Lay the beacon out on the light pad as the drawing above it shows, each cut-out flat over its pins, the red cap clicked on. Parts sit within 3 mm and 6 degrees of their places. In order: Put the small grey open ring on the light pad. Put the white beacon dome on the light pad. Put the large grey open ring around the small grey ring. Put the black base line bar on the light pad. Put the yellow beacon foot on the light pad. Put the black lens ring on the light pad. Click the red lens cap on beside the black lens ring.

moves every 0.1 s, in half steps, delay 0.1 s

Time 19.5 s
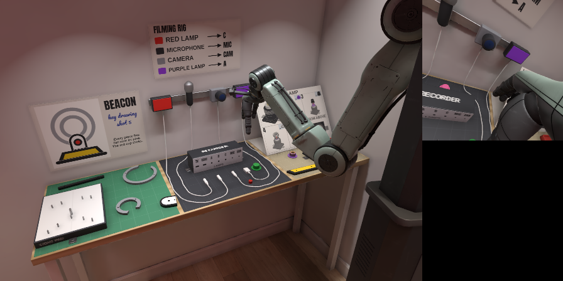C527 R530613516494600506503494600115t519487648i527625649m505626650r484626645e586607432

hold
Rm500498500
Ri497500500m500477498r500488501
Ri495500500m501448482r500451492
Ri493500499m502436455r502430465
Rm502455450r503442438
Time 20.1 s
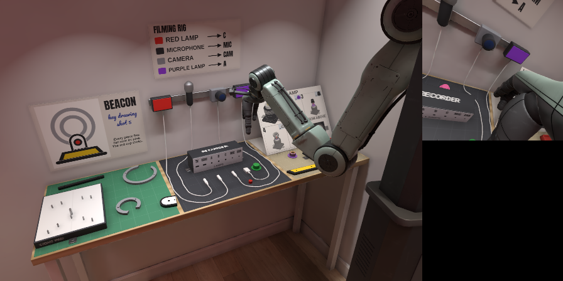C527 R530613516494600506503494600098t519487648i523624649m506584639r483590642e586607432

Rm502481466r503474446
Rm501496487
Rm500499493r500500492
Rm500500494
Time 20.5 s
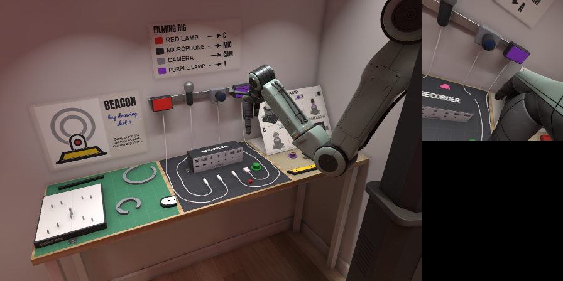C527 R530613516494600506503494600080t520487647i520621650m508553594r486548581e586607432

B500500502
B500500506
B500500513
B500500520
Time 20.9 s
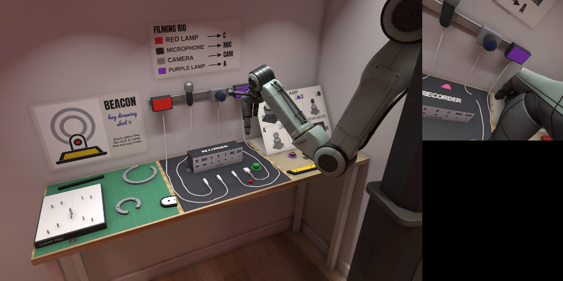C527 R529613515494600506502494600080t520487647i520621650m508553590r486548580e586607431

B500500526
R499500499 B500500531
B500500537
B500500542
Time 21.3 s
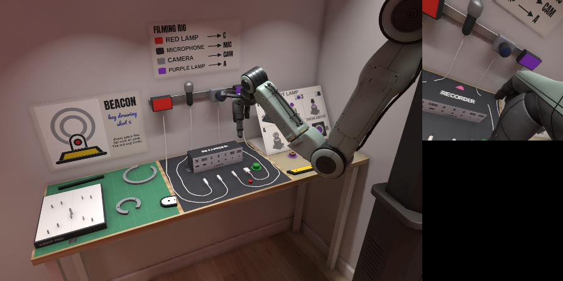C527 R518613508493600505494494600080t520487647i520621650m508553590r486548580e583607430

R499500499 B500500547
B500500552
B500500556
B500500559
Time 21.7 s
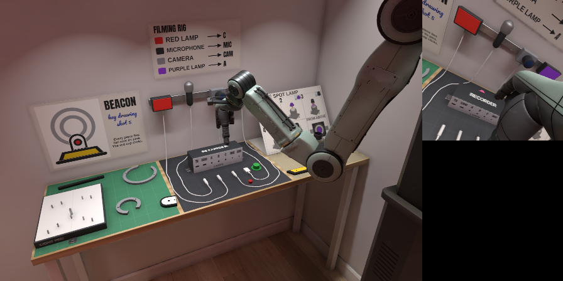C527 R502613493493600504479494597080t520487647i520621650m508553590r486548580e578607426

B500500562
B500500564
B500500566
B500500567
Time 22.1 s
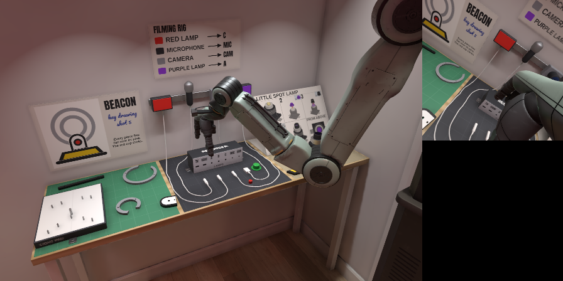C527 R482613468492600503458494590080t520487647i520621650m508553590r486548580e570607418

B500500568
B500500568
B500500567
B500500565
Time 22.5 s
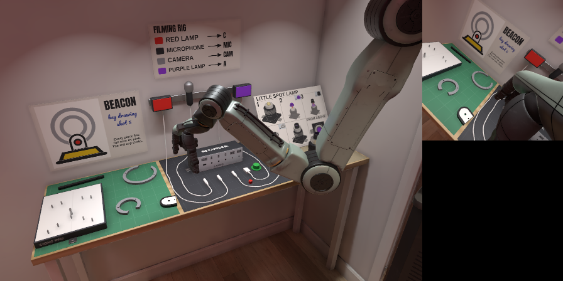C527 R470613443492600501442494581080t520487647i520621650m508553590r486548580e567607412

B500500564
B500500561
B500500559
B500500555
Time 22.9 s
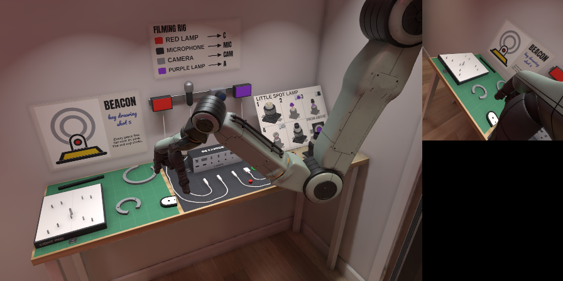C527 R463613416492600500427494568080t520487647i520621650m508553590r486548580e564607403

B500500551
B500500546
B500500542
B500500536
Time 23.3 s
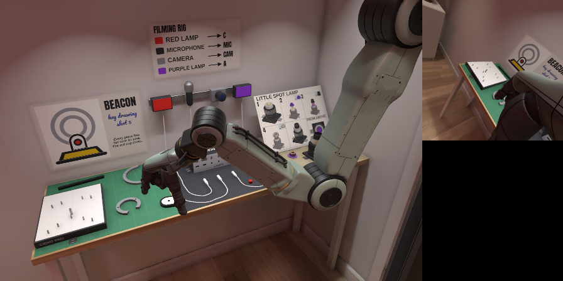C527 R461613393492600498418494557080t520487647i520621650m508553590r486548580e562607396

B500500531
R500500502 B500500524
B500500518
R499500504 B500500512
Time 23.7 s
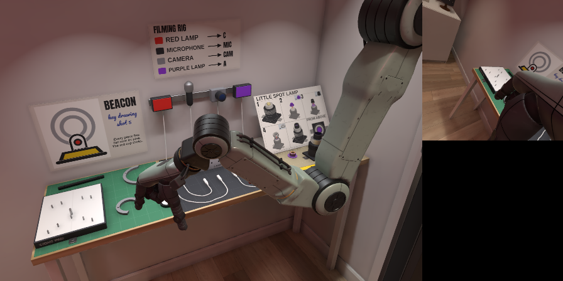C527 R461613381492600498413494549080t520487647i520621650m508553590r486548580e562607392

B500500506
B503500500
B510500495
B520500490
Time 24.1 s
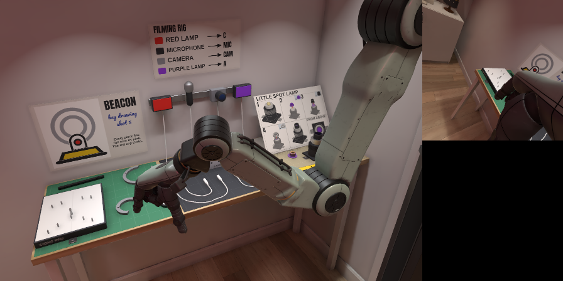C527 R461613379492600498412494548080t520487647i520621650m508553590r486548580e562607391

B529500486
B537499483
R498502501 B544499480
R500500502 B550499479
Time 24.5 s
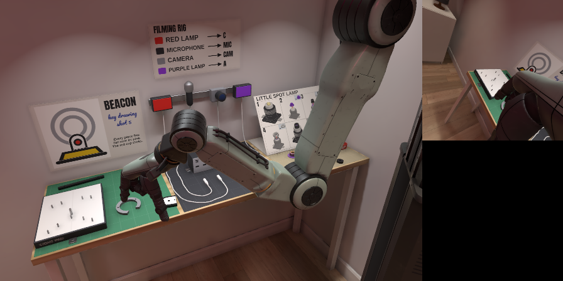C527 R447613392492600498415494552080t520487647i520621650m508553590r486548580e551607398

B554499476
B557499474
B559498473
B560498473
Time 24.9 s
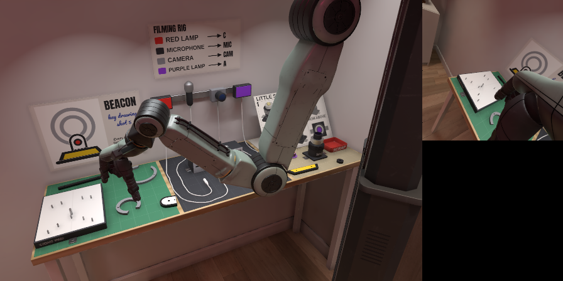C527 R425613414491600498419494558080t520487647i520621650m508553590r486548580e530607412

B558499476
B555499477
B551499477
B545499480
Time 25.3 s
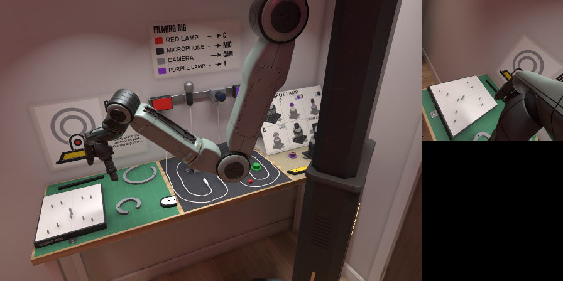C527 R403613442492600499424494565080t520487647i520621650m508553590r486548580e504607433

B538499483
B530499487
B521500491
B512500496
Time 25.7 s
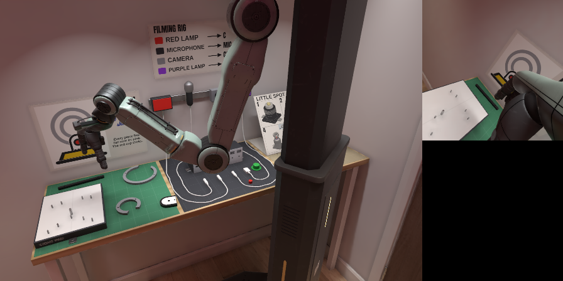C527 R393614456492600499427494568080t520487647i520621650m508553590r486548580e495607441

hold
hold
hold
hold
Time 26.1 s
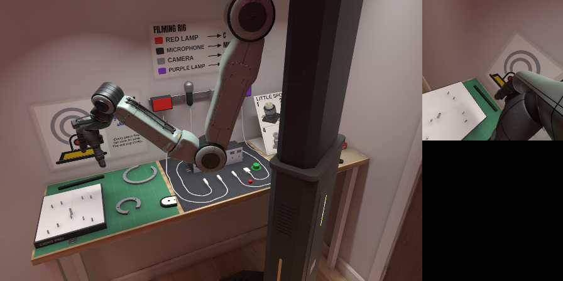C527 R392613457491600499427494568080t520487647i520621650m508553590r486548580e492607443

hold
R498500500
hold
hold
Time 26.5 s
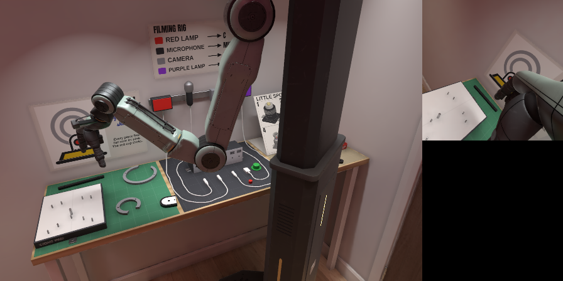C527 R392613457491600499427494568080t520487647i520621650m508553590r486548580e492607443

hold
hold
R500498500
R500486500e500486500
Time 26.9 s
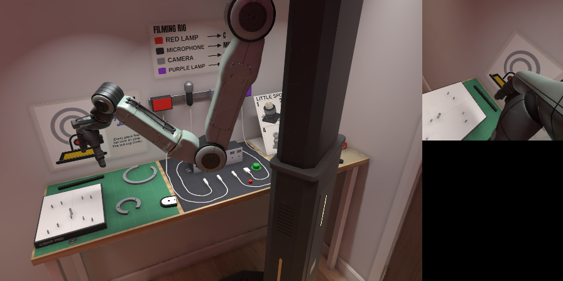C527 R392613457491600499427494568080t520487647i520621650m508553590r486548580e492607443

R500470500e500468500
R500460500e502460500
R502466500e502464500
R500478500e502476500
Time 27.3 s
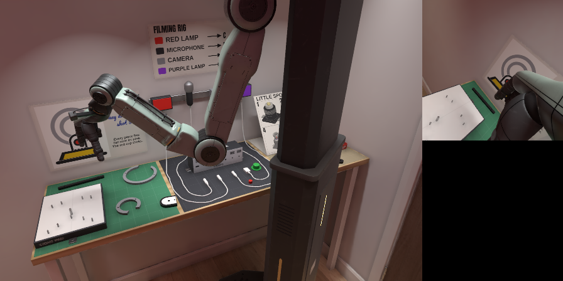C527 R392606457491600500427494568080t520487647i520621650m508553590r486548580e492601443

hold
R500500500
hold
hold
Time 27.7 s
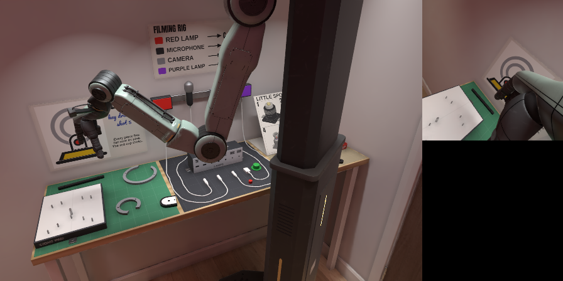C527 R392605457491600500427494568080t520487647i520621650m508553590r486548580e493599443

E499500
E487497
E462492
E430485
E399478
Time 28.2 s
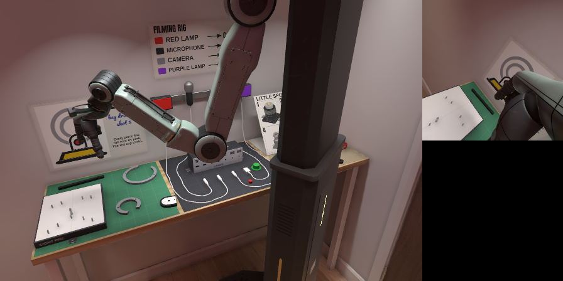C527 R392605457491600500427494568080t520487647i520621650m508553590r486548580e492598443

E374472
E357469
E351468
E357469
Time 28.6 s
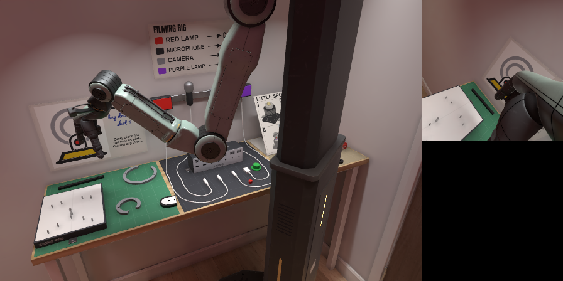C527 R392605457491600500427494568080t520487647i520621650m508553590r486548580e492598443

E374472
E400478
E433485
hold
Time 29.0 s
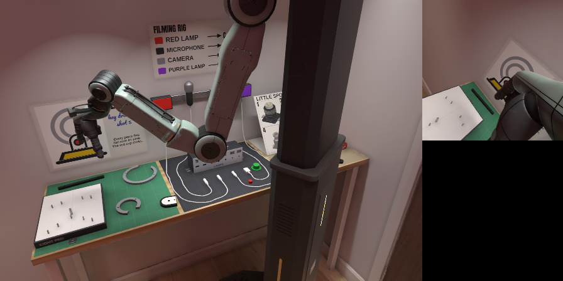C527 R392605457491600500427494568080t520487647i520621650m508553590r486548580e492598443

hold
hold
hold
hold
hold
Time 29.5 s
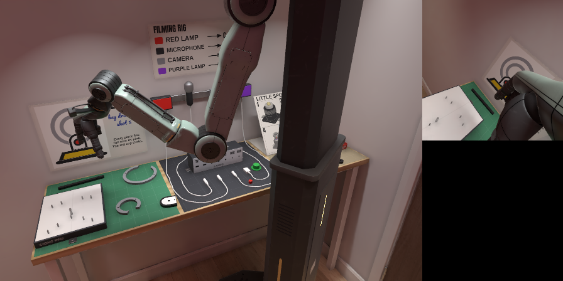C527 R392605457491600500427494568080t520487647i520621650m508553590r486548580e492598443

hold
Rt500503501i500497500
R502502501t500507501i500494500
R504506501499502502500t500510501i500492500
R503506503501502504500t500510500i500493499
R503506503t500510500i500493499
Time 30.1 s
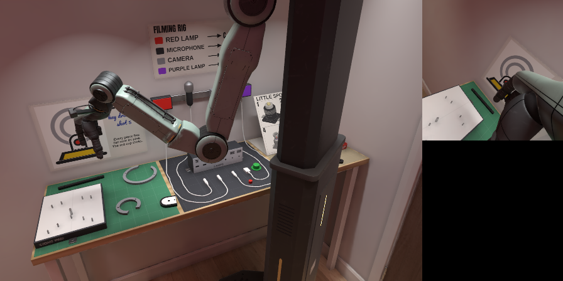C527 R392606457490600499428493569067t520496649i520612650m508553590r486548580e493599443

R506508502501502503500t500510500i500492500
R506510502501502504500t500510500i500491496
R506512502501502504500t500510496i500490490
R508514502501504504500t500510489i501490485
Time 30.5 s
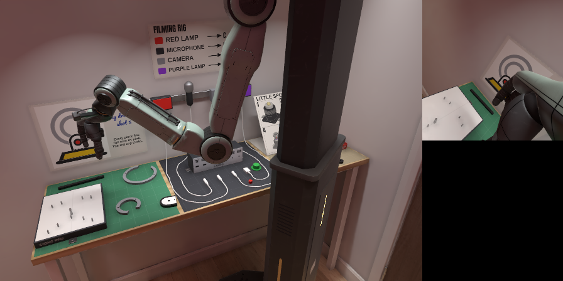C527 R393608458487599501429491570045t520511648i520598645m508553590r486548580e498600443

R510518503500504506500t501510484i502491485
R511524506500504506500t502508484i502491490
R511530506500506506500t502508490i502491496
R513536506501508509500t501509496i501490500
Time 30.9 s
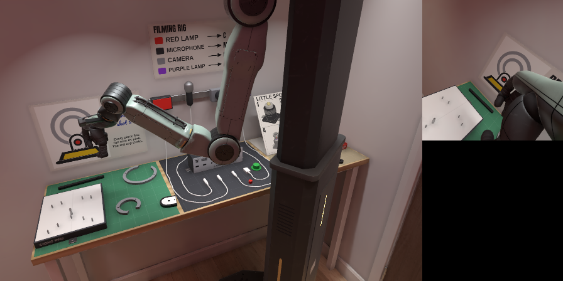C527 R395612459483599501432488572029t522522631i522587630m508553590r486548580e503601444

R515538507501508509500t500510499i500495500
R515540507499506508500i501495500
R515542507499508508500t500503500
R516544509499510508500i500498500
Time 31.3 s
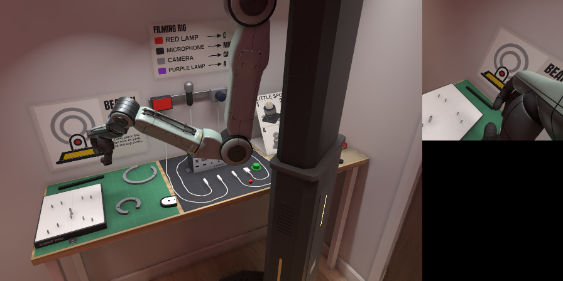C527 R398622460477597502438483576013t522533629i524578631m508552590r486548580e514602444

R516544509497510510500t500501500
R515548511498510508500t500502500
R517548512498510506500t500502499i500497499m500500499r500500499
R517550512496510507500t500501500i500499500m500500501
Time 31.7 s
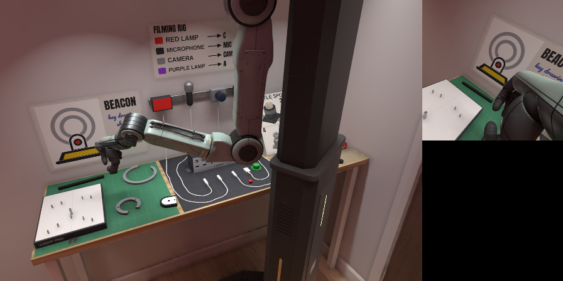C527 R401631462472596503444481581012t522534629i523577631m508552590r486548580e520602445

R517552512494512506500t500501499i500498499m501500500
R517552514492512504500t500501500i500501500m500500501
R516552516493512502500
R518556516493514502500
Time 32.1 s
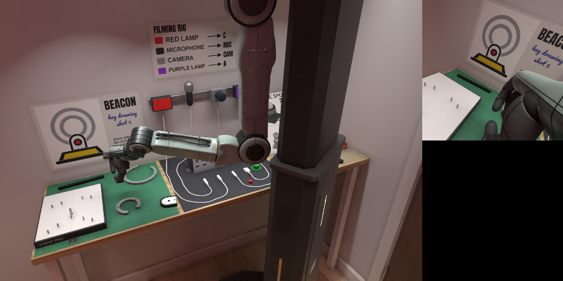C527 R404642465469595500452484586010t522535628i524576630m508552590r487548579e526602445

R518558516492514499500
R518554516490514499500
R515552518489514496500
R513550517491510495500
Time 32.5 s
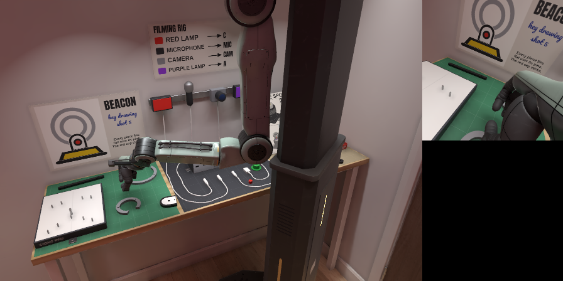C527 R408655469469595497462491592010t522536628i524577630m508552590r487548579e528602445

R510542514492508498500
R510536509494508498500
R506530506497504497500
R503516505499502497500
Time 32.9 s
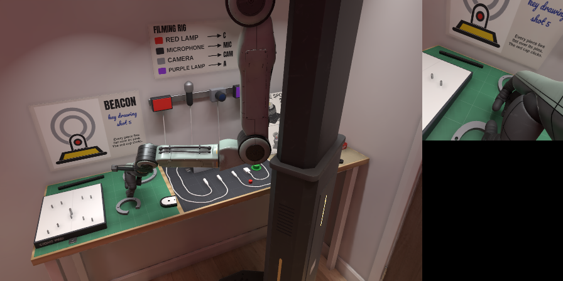C527 R411664471471595493467497594010t522536628i524577630m508552590r487548579e527602444

R501504503
hold
hold
R493514496
R488526492
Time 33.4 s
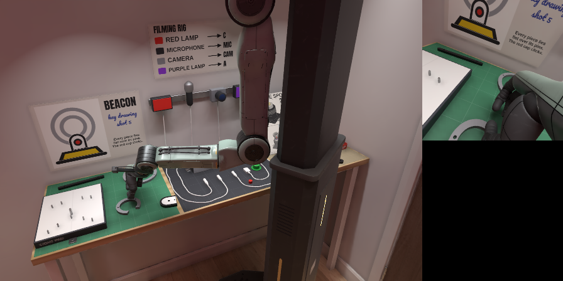C527 R411666472472596493468497595010t522536628i524577630m508552590r487548579e526602444

R492526493
R495522496
R498518499
R502516501
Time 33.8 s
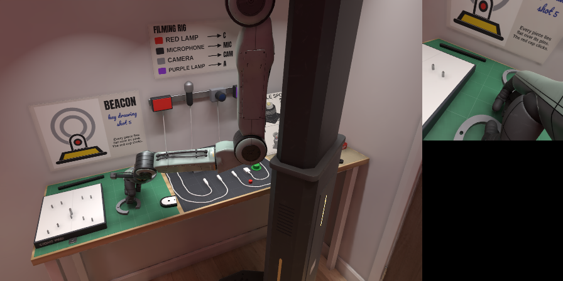C527 R409672471472596493468497595010t522536628i524577630m508552590r487548579e523602445

R502514501
R500514500
hold
R500508500498500499500t500500501
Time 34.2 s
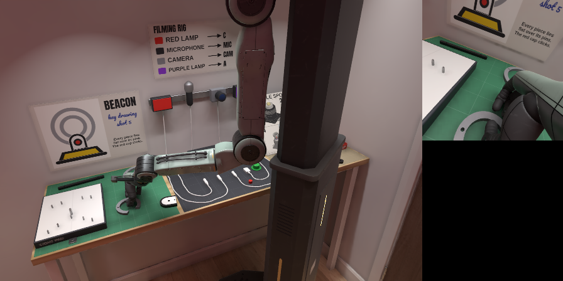C527 R409674471471596493468497595009t522536628i524577630m508552590r487548579e523602445

hold
Rt500499502
R500506500
R499502502t500499503
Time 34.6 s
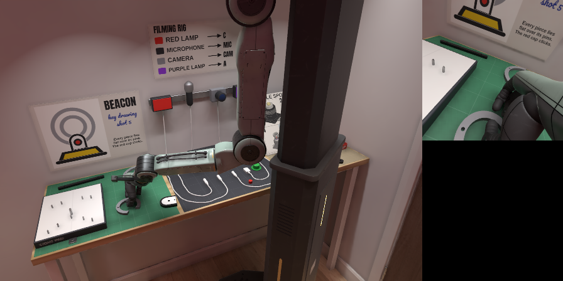C527 R409674470472596492467498595009t522536627i524577630m508552590r487548579e523602445

R499498502t500500502i500499500
Rt500504501i500496501
hold
Ri501495500
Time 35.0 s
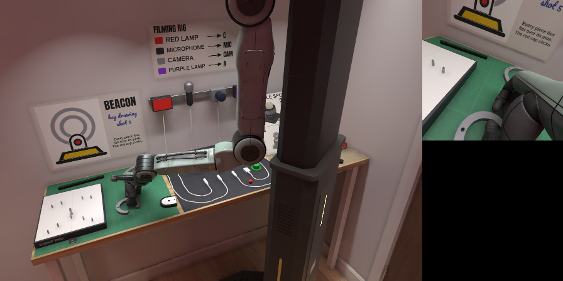C527 R409674471472596492467498595006t522538629i524575631m508552590r487548579e523602445

Rt500502500i501494500
Ri501494500
Rt500503500i500498500
Rt500500499i500499499m500500499
